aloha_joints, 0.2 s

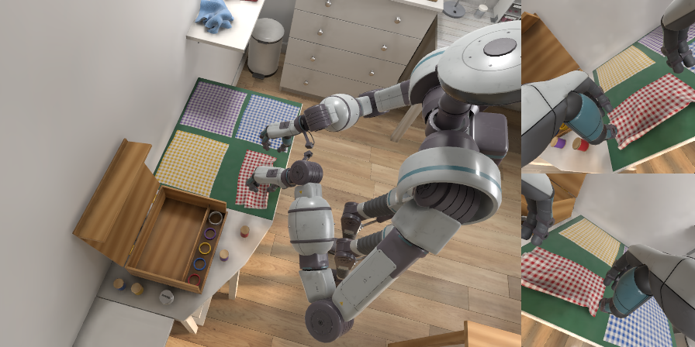R joints 30 30 -40 133 5 -93 47, 520 -72 116, 5 1 -100, 100 5 5, 29, tips 21 33 153, 30 83 155, 5 83 155. L joints 37 43 -49 136 9 -92 64, 509 117 118, 6 -1 -100, -100 -6 -6, 29, tips 21 -33 153, 30 -82 155, 6 -82 154. Torso joints 522. Base. Camera 440 741 1328, 7 -49 -87, -95 -29 9
[0.653, 0.746, -0.853, 2.378, 0.155, -1.612, 1.109, 0.24, 0.021, -0.033, 0.153, 0.030, -0.082, 0.155, 0.006, -0.082, 0.154, 0.524, 0.521, -0.690, 2.329, 0.083, -1.619, 0.812, 0.24, 0.021, 0.033, 0.153, 0.030, 0.083, 0.155, 0.005, 0.083, 0.155, 0.522, 0.000, 0.000, 0.000]

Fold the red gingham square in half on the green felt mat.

[0.685, 0.732, -0.833, 2.353, 0.222, -1.631, 1.090, 0.24, 0.021, -0.033, 0.153, 0.030, -0.083, 0.155, 0.006, -0.082, 0.154, 0.564, 0.502, -0.674, 2.302, 0.138, -1.660, 0.793, 0.25, 0.022, 0.033, 0.154, 0.030, 0.082, 0.155, 0.006, 0.083, 0.155, 0.522, 0.000, 0.000, 0.000]
